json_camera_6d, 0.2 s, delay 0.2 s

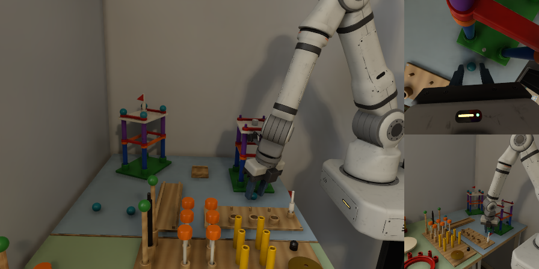R 158 176 886, -18 85 50, 86 -11 50, 37. Camera 433, 4 -96 -29
{"arm": {"position": [0.158, 0.176, 0.886], "rotation": [-0.479, -0.518, 0.709, 0.860, -0.112, 0.499], "gripper": 0.037}}

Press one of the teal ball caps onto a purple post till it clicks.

{"arm": {"position": [0.156, 0.182, 0.889], "rotation": [-0.478, -0.519, 0.709, 0.860, -0.111, 0.499], "gripper": 0.037}}
